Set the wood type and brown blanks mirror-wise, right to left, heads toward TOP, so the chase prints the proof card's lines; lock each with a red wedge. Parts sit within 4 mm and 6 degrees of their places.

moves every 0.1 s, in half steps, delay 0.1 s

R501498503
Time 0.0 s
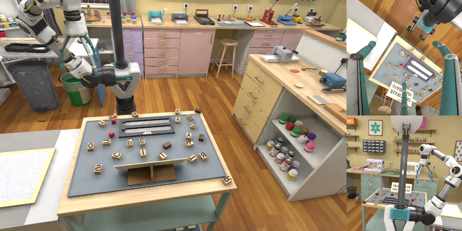C539 R402598457500600500596500528175t500404700i583548700m417548700e333563500

R502492505
R500476509498500499500e496484505
R499456513e494466508
R498438514e495452506
R500430511497500501500e501448498
R503438503e501450494
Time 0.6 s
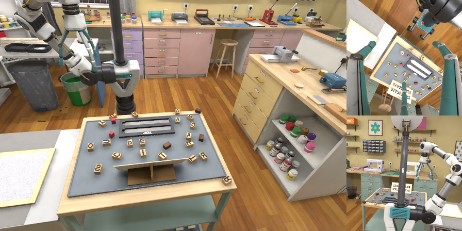C539 R402590459501600499596500529175t500404700i583548700m417548700e333555503

R504444500e499452493
R503448499500500500500e497454492
R503450497e498456490
R504458495e497458488
R505472494502500501500e495464487
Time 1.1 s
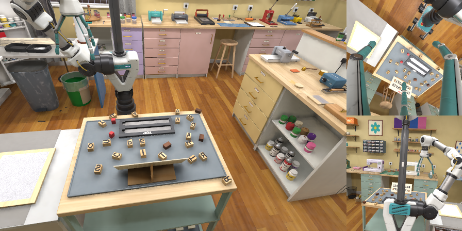C539 R402578459500600499596500529175t500404700i583548700m417548700e334544501

R502486495
R503496497
hold
hold
hold
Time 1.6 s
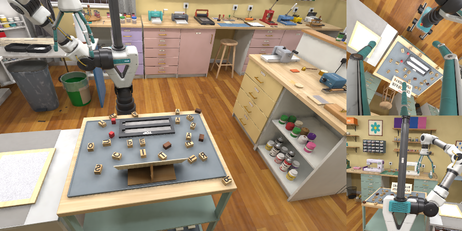C539 R402576457500600500596500528175t500404700i583548700m417548700e334541500

hold
E503500
E519500
E546500
E579500
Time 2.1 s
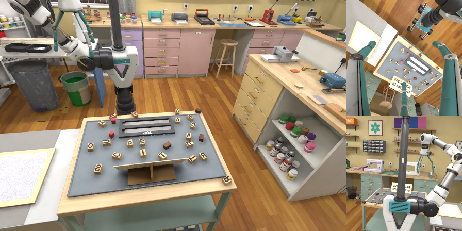C539 R402576457500600500596500529175t500404700i583548700m417548700e334541500

E610499
E634499
E649499
E654499
E649499
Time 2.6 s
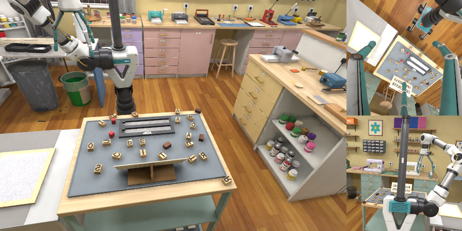C539 R402575457500600500596500529175t500404700i583548700m417548700e334541500

E633499
E608499
E575500
hold
hold
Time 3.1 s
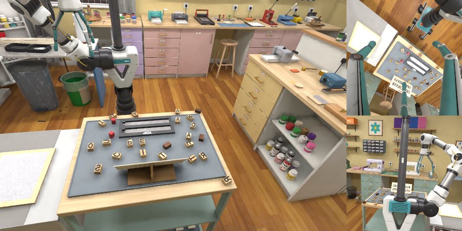C539 R402575457500600500596500529175t500404700i583548700m417548700e334541500

hold
hold
hold
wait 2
B500501500
B500506498
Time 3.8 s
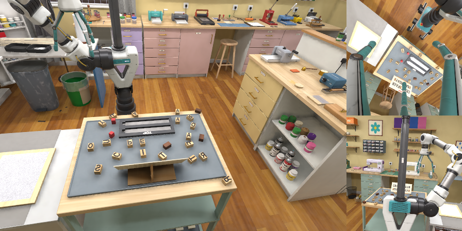C539 R402575457500600500596500529175t500404700i583548700m417548700e334541500

B500514494
B500522490
B501530487
B501538485
R508498503 B501545482
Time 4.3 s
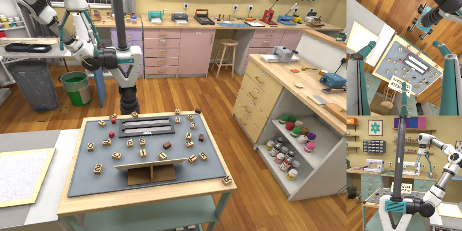C539 R410576461500600500597500525175t500404700i583548700m417548700e345541507

B501550479
B502555476
B502560474
B502565473
B502568471
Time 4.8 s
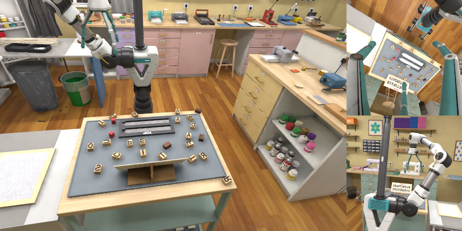C539 R431576469500600500599500516175t500404700i583548700m417548700e369541521

B503570470
B503571470
B502571470
B502571470
B502569471
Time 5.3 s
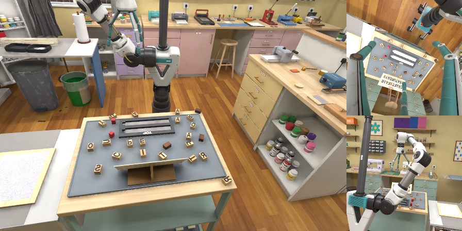C539 R457575477500600500600500505175t500404700i583548700m417548700e401541535

B502567472
B502563473
B502559475
B502554478
B502548480
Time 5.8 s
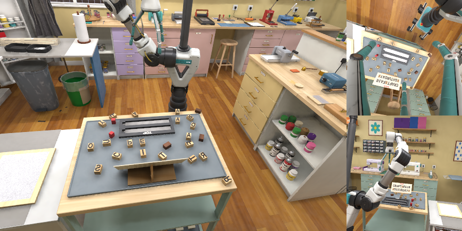C539 R481575481500600500600500495175t500404700i583548700m417548700e430541544

B501541482
B501534485
B500527489
B500519492
B500511495
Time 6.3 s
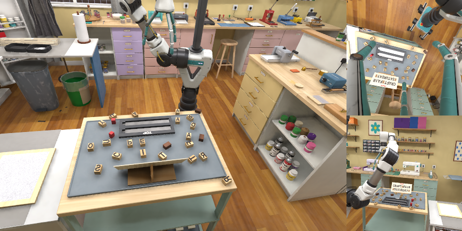C539 R493575482500600500599500490175t500404700i583548700m417548700e445542548

hold
hold
hold
hold
hold
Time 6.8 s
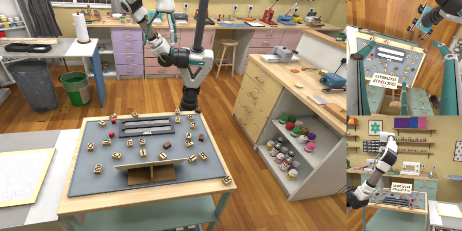C539 R492576482500600500599500490175t500404700i583548700m417548700e445542549

hold
R507498503 E497499
E483496
E458492
E429487
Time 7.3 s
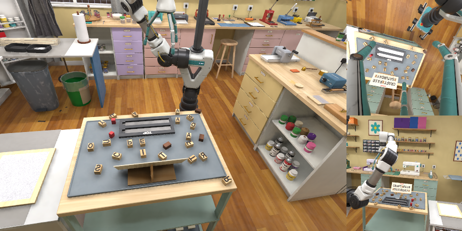C539 R493576482500600500599500490175t500404700i583548700m417548700e446541548

E400481
E374477
E354473
E339470
E332469
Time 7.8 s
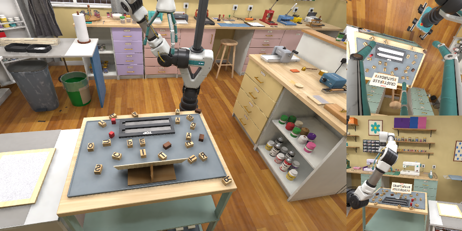C539 R493576482500600500599500490175t500404700i583548700m417548700e446541548

E332469
E340470
E354473
E375476
E401481
